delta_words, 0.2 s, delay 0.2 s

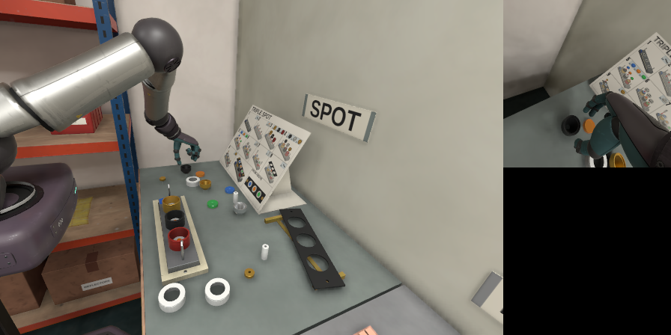R -241 404 889, 2 100 1, 68 -2 74, 52, tips 15 13 124, 24 81 125, 6 81 125, -10 40 67, -21 39 60. Base. Camera 472, 3 43 90, 100 -7 0

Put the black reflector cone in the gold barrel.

R left 4 down 3 away 13 ccw 1 open 1t500500500i500500500m500500500r500500500l500500500 B500500500
